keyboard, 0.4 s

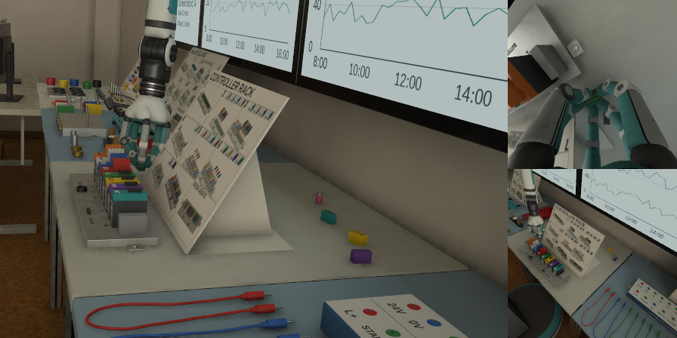R -226 336 1360, -7 98 -17, 91 13 40, 11, tips 0 -14 146, 22 -6 146, 7 12 145, -6 11 146, -20 -6 146. Base. Camera 1160, 2 24 97, 100 -9 0

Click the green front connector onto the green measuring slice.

> a4 r17 s3 i1 q1 x11 index 0 -1 1 middle 1 0 0 ring -1 -1 0 little 0 -2 0
